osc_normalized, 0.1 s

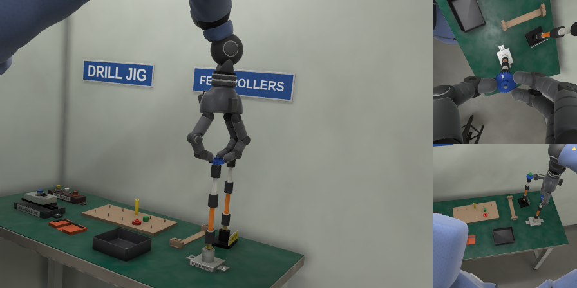R 672 -167 267, 0 0 -100, 98 18 0, 24, tips 0 -24 159, 15 22 161, -15 22 161. Camera 221 -1060 441, 44 89 -13, 90 -43 9

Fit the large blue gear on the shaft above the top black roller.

[0.000, -0.002, -0.014, 0.000, 0.000, 0.000, 0.87, 0.000, 0.000, 0.000, 0.000, -0.010, -0.010, 0.000, 0.000, 0.000]
